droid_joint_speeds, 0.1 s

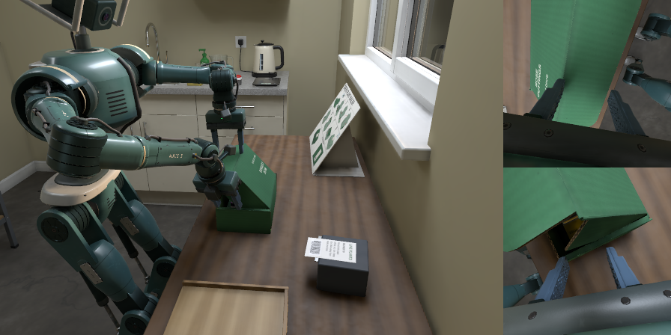R joints 91 53 -111 114 85 -44 -16, 439 -138 104, 18 43 -89, 96 -26 7, 54. L joints 83 20 -81 103 82 -99 -8, 418 27 198, 6 1 -100, -100 0 -6, 63. Torso joints 419. Base. Camera 619 -1022 618, -12 90 -41, 99 12 -2

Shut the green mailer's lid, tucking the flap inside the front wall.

[-0.14, -0.19, 0.15, -0.33, 0.70, -0.22, -1.11, 0.51, 0.00, 0.00, 0.00, 0.00, 0.00, 0.00, 0.00, 0.43, 0.000, 0.000, 0.000, 0.00]
